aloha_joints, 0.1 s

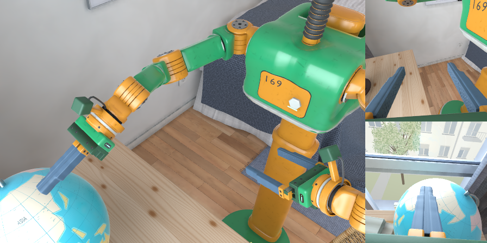R joints 84 17 -56 52 -151 56 36, 672 -169 1170, 90 -6 -44, -6 -100 1, 0. L joints 43 52 -27 101 -50 88 -61, 307 77 1118, -23 -89 -38, -97 24 2, 80. Torso joints 861. Camera 769 250 1673, -53 -49 -69, -68 73 1
[0.749, 0.914, -0.467, 1.762, -0.878, 1.541, -1.059, 1.00, 1.464, 0.303, -0.982, 0.910, -2.636, 0.976, 0.636, 0.00, 0.861]

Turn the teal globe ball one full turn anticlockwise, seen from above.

[0.751, 0.914, -0.467, 1.763, -0.876, 1.543, -1.057, 1.00, 1.474, 0.297, -1.013, 0.876, -2.635, 0.933, 0.658, 0.00, 0.861]
